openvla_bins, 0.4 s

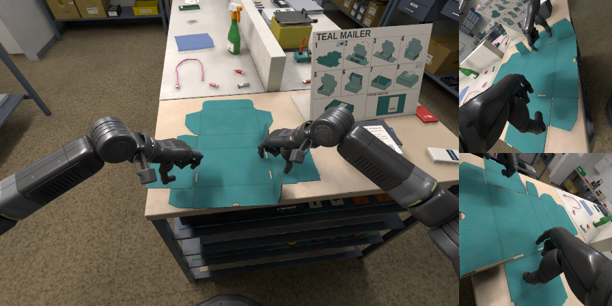R 132 27 664, 0 66 75, -75 -50 44, 48, tips 15 4 124, 15 89 124, 6 43 74, -10 40 66, -22 39 60. L -126 59 611, 3 64 77, -80 48 -37, 29, tips 16 -17 107, 16 -78 107, 6 -44 74, -10 -40 66, -22 -39 60. Base. Head 0 48. Camera 541, 0 -66 -76

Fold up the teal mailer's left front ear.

127 133 133 128 128 128 128 128 128 128 128 128 128 128 128 128 128 128 128 128 128 128 112 154 123 134 164 160 76 128 128 128 128 128 128 128 128 128 128 128 128 128 128 128 128 128 128 128 128
